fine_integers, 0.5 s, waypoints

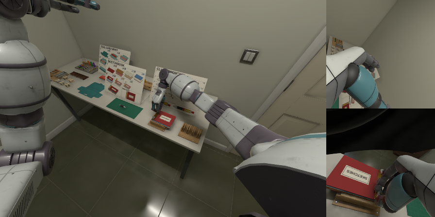R 706 -244 79, 0 -1 -100, -49 87 0, 8, tips 20 43 153, 33 71 154, 9 72 154. L 717 18 692, 47 -83 -30, -86 -51 4, 119, tips 21 14 152, 30 -130 154, 6 -130 154. Base. Head -22 46. Camera 103 -30 749, 64 -26 -72, -38 -93 0
70645,-24368,7872,7893,-30368,70,794,1988,4344,15268,3345,7140,15428,861,7217,15408,71678,1824,69174,18690,-10311,13322,11900,2139,1351,15194,2992,-12957,15361,577,-13007,15449,0,0,0,-3864,8032

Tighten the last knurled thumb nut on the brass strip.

70642,-24334,7883,3141,-31263,68,0,2440,7127,14155,3077,5823,14926,798,6003,14827,71670,1824,69162,18696,-10308,13323,11900,2134,1348,15195,2992,-12955,15362,577,-13005,15449,1,1,1,-3875,8033
